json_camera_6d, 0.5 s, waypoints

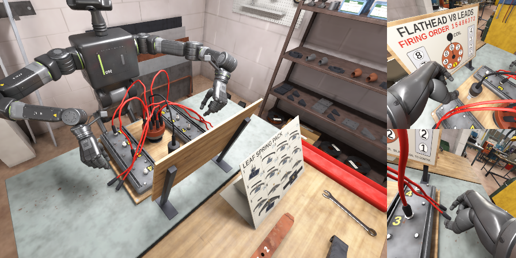R -362 143 775, 26 68 69, 33 61 -72, 17, tips 15 24 124, 15 69 125, 6 43 74, -10 40 66, -21 39 60. L 46 -81 791, -58 68 46, -29 -69 66, 16, tips 15 -25 124, 15 -69 126, 6 -44 73, -10 -41 66, -21 -40 59. Base. Camera 764, 5 -73 -68
{"right": {"position": [-0.362, 0.143, 0.775], "rotation": [0.908, -0.413, 0.070, 0.331, 0.607, -0.723], "gripper": 0.017, "thumb": [0.015, 0.024, 0.124], "index": [0.015, 0.069, 0.125], "middle": [0.006, 0.043, 0.074], "ring": [-0.010, 0.040, 0.066], "little": [-0.021, 0.039, 0.060]}, "left": {"position": [0.046, -0.081, 0.791], "rotation": [-0.763, -0.250, -0.595, -0.288, -0.693, 0.661], "gripper": 0.016, "thumb": [0.015, -0.025, 0.124], "index": [0.015, -0.069, 0.126], "middle": [0.006, -0.044, 0.073], "ring": [-0.010, -0.041, 0.066], "little": [-0.021, -0.040, 0.059]}, "base": [0.000, 0.000, 0.000]}

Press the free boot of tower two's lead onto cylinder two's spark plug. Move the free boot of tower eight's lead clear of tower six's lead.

{"right": {"position": [-0.383, 0.185, 0.775], "rotation": [0.961, -0.101, 0.256, 0.268, 0.554, -0.788], "gripper": 0.017, "thumb": [0.015, 0.024, 0.124], "index": [0.015, 0.069, 0.125], "middle": [0.006, 0.044, 0.074], "ring": [-0.010, 0.040, 0.066], "little": [-0.021, 0.039, 0.060]}, "left": {"position": [0.113, -0.097, 0.903], "rotation": [-0.762, -0.043, -0.647, -0.466, -0.656, 0.593], "gripper": 0.016, "thumb": [0.016, -0.024, 0.125], "index": [0.015, -0.069, 0.126], "middle": [0.006, -0.044, 0.073], "ring": [-0.010, -0.040, 0.066], "little": [-0.021, -0.040, 0.059]}, "base": [0.000, 0.000, 0.000]}
